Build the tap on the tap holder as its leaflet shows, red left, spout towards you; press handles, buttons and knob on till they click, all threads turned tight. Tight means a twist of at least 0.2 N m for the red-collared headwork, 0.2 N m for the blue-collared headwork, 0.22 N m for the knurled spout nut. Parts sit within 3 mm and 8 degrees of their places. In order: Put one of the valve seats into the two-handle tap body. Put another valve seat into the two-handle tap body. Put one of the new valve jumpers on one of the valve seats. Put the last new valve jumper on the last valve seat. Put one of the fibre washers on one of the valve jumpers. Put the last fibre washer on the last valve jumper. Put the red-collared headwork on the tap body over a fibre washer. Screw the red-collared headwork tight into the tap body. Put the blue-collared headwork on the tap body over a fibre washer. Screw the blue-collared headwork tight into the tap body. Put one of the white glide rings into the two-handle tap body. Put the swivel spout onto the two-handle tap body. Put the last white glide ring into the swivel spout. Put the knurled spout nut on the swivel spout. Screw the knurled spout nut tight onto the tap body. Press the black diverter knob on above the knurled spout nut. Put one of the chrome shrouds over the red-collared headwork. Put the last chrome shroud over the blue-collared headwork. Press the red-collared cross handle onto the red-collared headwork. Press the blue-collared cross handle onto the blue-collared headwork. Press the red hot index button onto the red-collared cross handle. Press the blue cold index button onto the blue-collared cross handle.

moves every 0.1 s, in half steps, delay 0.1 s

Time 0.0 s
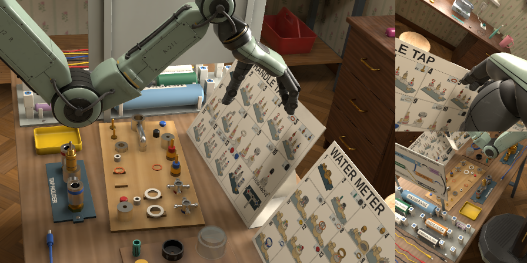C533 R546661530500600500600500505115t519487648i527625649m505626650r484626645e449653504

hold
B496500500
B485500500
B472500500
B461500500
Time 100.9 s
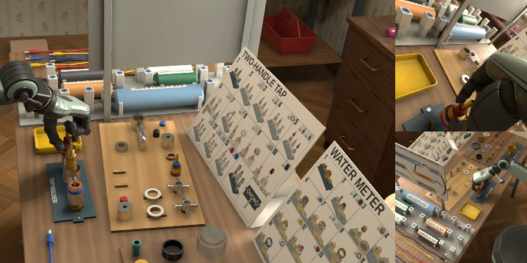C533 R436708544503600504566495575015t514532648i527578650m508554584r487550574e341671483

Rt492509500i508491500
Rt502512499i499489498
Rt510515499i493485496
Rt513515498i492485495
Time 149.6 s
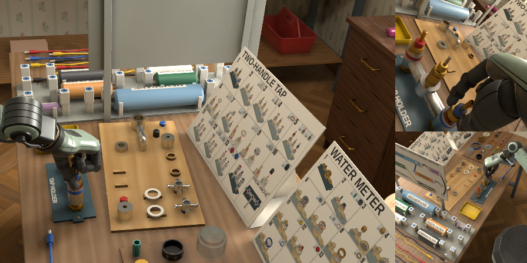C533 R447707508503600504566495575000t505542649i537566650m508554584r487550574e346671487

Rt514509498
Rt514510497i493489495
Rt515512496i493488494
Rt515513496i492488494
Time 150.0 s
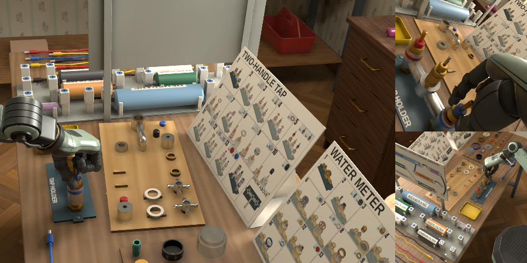C533 R447707508503600504566495575005t509538649i532570651m508554584r487550574e346671486

Rt515515495i493487494
R500500500t515516495i494486494
Ri497484495
Rt506500500i497501500
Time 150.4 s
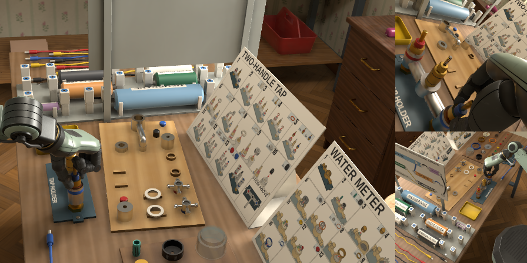C533 R447708508503600504566495575010t519535649i523574650m508554584r487550574e346671486

Rt503498499i498503500
Rt502496499i499505499
Rt498497499i502503499
Rt491500500i509501500
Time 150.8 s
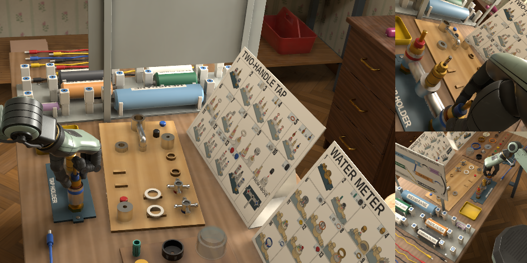C533 R447707508503600504566495575016t521531648i521578650m508554584r487550574e346671486

Rt484505500i514496500
Rt483509500i515492500
Rt490510500i509491500
Rt501512500i501489499
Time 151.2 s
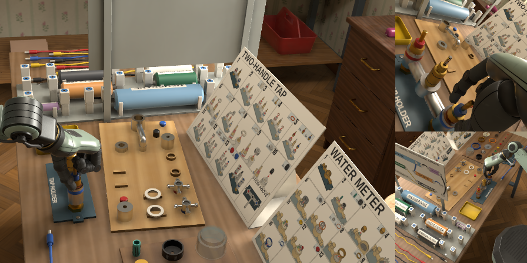C533 R447707508503600504566495575006t503538648i538571650m508554584r487550574e346671486

Rt510514499i493485497
Rt513515498i491484495
Rt514510499i493489496
Rt514509498
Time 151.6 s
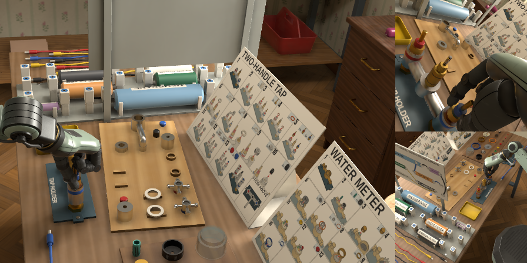C533 R447707508503600504566495575000t505542649i536567651m508554584r487550574e346671486

Rt515510498i493489495
Rt516511497i493489494
Rt516512496i492488494
Rt516514495i493487494
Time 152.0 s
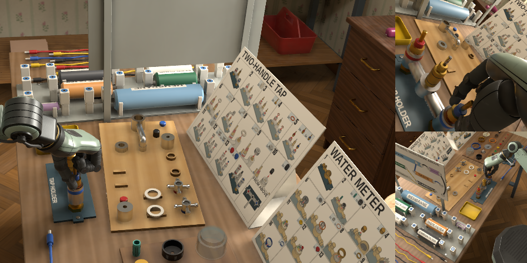C533 R447707508503600504566495575005t508538649i532570651m508554584r487550574e346671486

R500500500t516515495i494486494
Rt514517495i496485494
hold
Rt504499500i497502500
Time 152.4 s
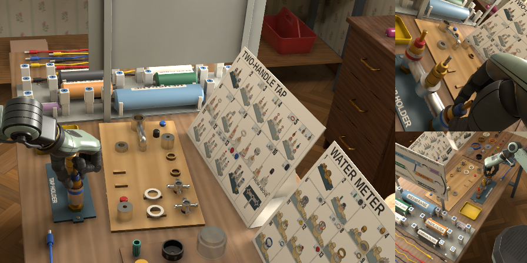C533 R447708508503600504566495575010t520535649i522574650m508554584r487550574e346671486

Rt502496500i498504500
Rt500496500i500504500
Rt494498500i506502500
Rt487503500i513498500
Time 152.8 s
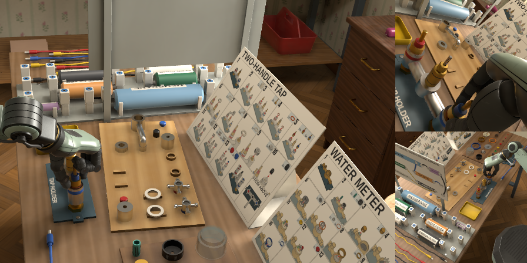C533 R447708508503600504566495575016t521531649i521577650m508554584r487550574e346671487

Rt483508500i516493500
Rt486510499i512491499
Rt496511499i504490499
Rt506513499i495487497
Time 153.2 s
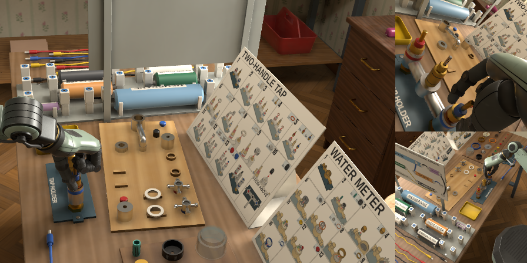C533 R447708508503600504566495575002t503540649i538569650m508554584r487550574e346671486

Rt513515498i492485495
Rt515510499i493488496
Ri493489496
Rt515510498
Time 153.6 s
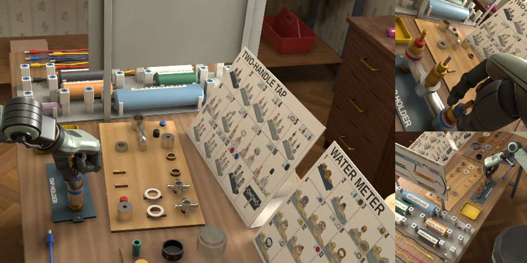C533 R447707508503600504566495575000t506541649i536568650m508554584r487550574e346671486

Rt515511497i492489494
Rt516512496i493488494
Rt516513496i492488494
R500500500t516515495
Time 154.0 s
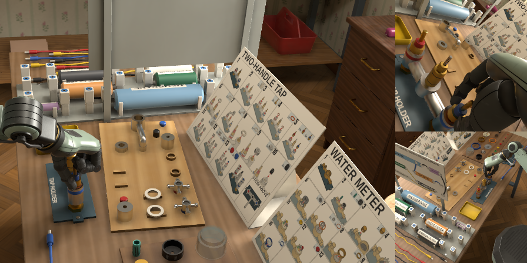C533 R447708508503600504566495575006t510537649i530571650m508554584r487550574e346671486

Ri494485495
Rt512518495
Rt505500500i496501500
Rt503498499i499504499
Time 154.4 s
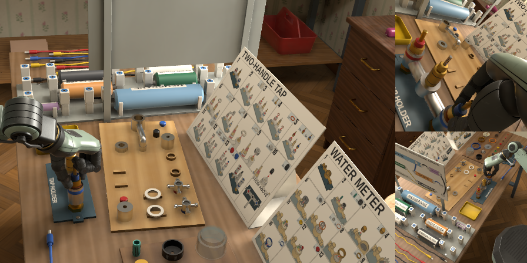C533 R447708508503600504566495575010t520535649i521574651m508554584r487550574e346671486

Rt501496499i500505499
Rt497498499i504503499
Rt489501500i510500500
Rt483506500i515495500
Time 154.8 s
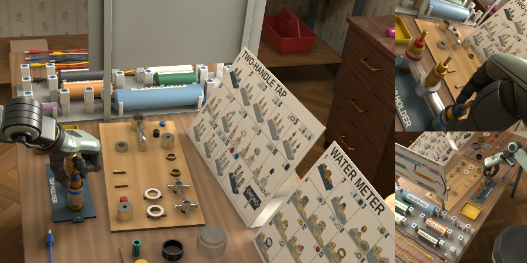C533 R447708508503600504566495575016t520531648i523578650m508554584r487550574e346671487

Rt484509500i515491500
Rt492510500i508490500
Rt503512499i499488498
Rt511514498i492485496
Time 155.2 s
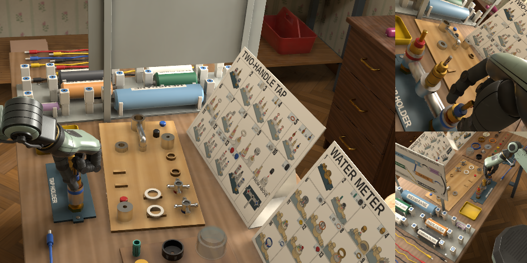C533 R447708508503600504566495575000t503541649i538567650m508554584r487550574e346671487

Rt513515498i491485495
Rt514510499i492489496
Rt515510499
Rt515510498i493489495
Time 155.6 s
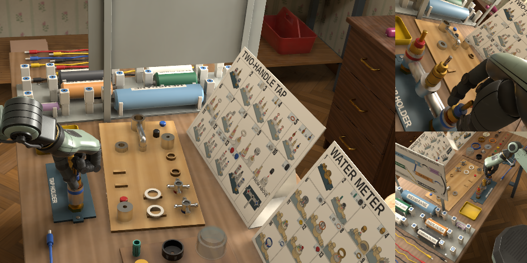C533 R447708508503600504566495575002t506540649i534568651m508554584r487550574e346671486

Rt516512497i493488495
Rt516513496i493488494
Rt515515495i493487494
Rt514517495i494485494
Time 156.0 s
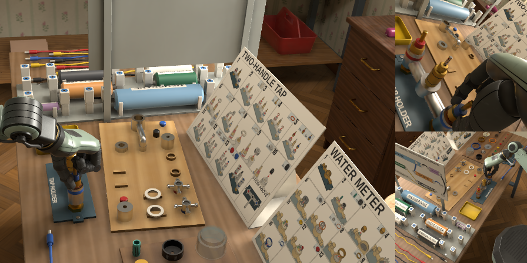C533 R447708508503600504566495575009t514535649i527573651m508554584r487550574e346671487

Rt512518494
Ri499484495
Rt501499499i499502500
Rt499496500i499505500
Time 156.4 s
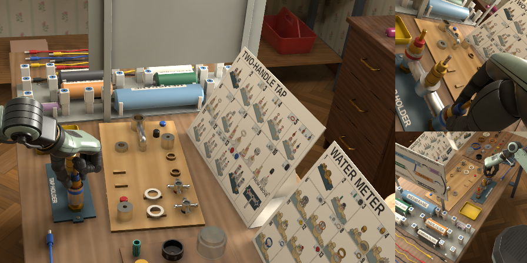C533 R447708508503600504566495575011t523534649i521574651m508554584r487550574e346671486

Rt497496500i501505500
Rt491499500i507502500
R500502500t485504500i514497500
Rt483508500i516492500
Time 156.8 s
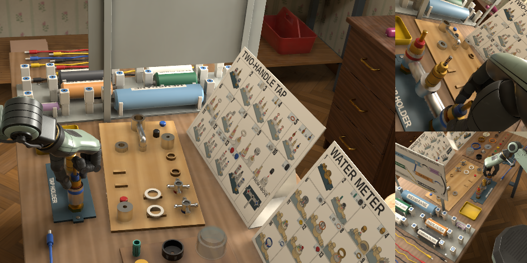C533 R447708508503600504566495575016t517531649i525578651m508554584r487550574e346671487

Rt488510499i511491499
Rt499511499i502490498
Rt508514499i494486497
Rt513515498i491484495
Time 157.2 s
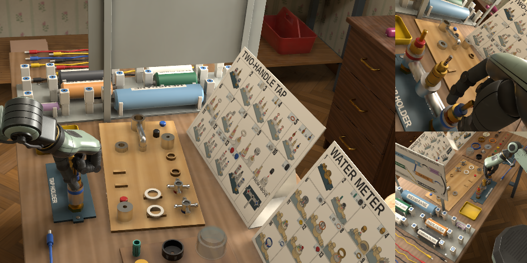C533 R447708508503600504566495575000t504542649i537566650m508554584r487550574e346671486

Rt514509499i493489497
Rt514509499i494490496
Rt515509498i494490495
Rt515511497i494489495
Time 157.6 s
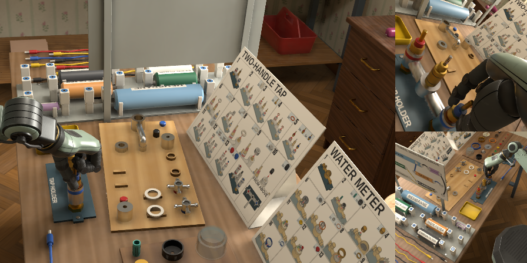C533 R447708508503600504566495575002t507540649i534568651m508554584r487550574e346671486

Rt515512496i493489494
Rt515513495i493488494
Rt515515495i494486494
Rt514517495i496485495
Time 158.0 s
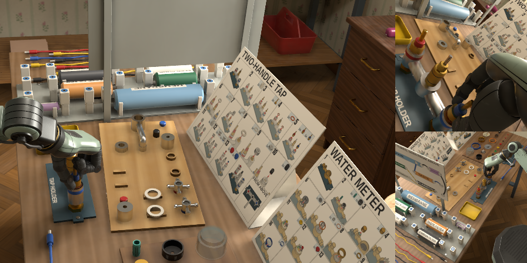C533 R447708508503600504566495575008t513536649i527572650m508554584r487550574e346671486

hold
Rt505500500i497502500
Rt503497499i498504499
Rt502496499i499505499
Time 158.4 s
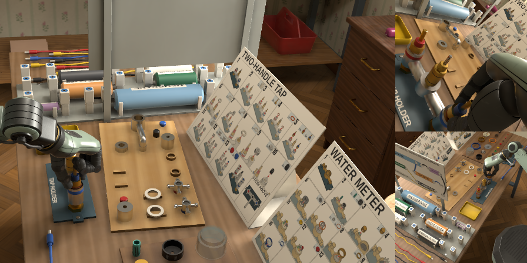C533 R447708508503600504566495575011t520534649i522575651m508554584r487550574e346671486

Rt496498500i504503500
Rt488501500i511499500
Rt483507500i516494500
Rt485509500i514491500
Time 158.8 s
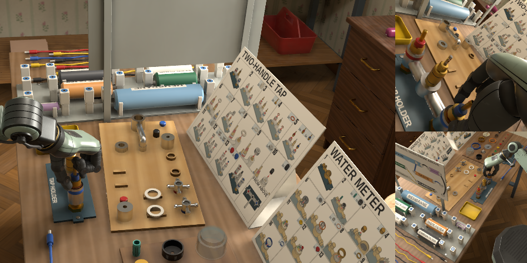C533 R447708508503600504566495575015t513532649i529577650m508554584r487550574e346671486

Rt494510500i506490500
Rt505513499i497488498
Rt512515498i492484495
Rt515510499i493488496
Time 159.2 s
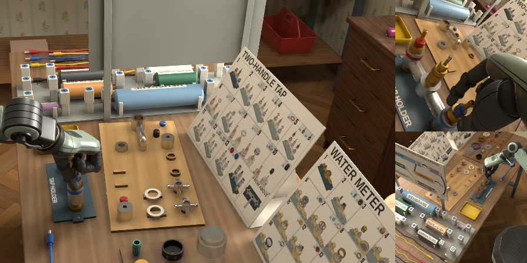C533 R447708508503600504566495575000t505542649i537566650m508554584r487550574e346671486

Ri493489496
Rt514509498
Rt514510498i492489495
Rt515512496i492489494
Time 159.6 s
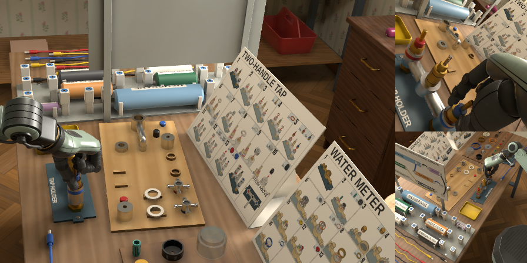C533 R447708508503600504566495575003t507539649i534568651m508554584r487550574e346671487

Rt516513496i492488494
Rt516515495i494487494
Rt515516495i495485495
hold
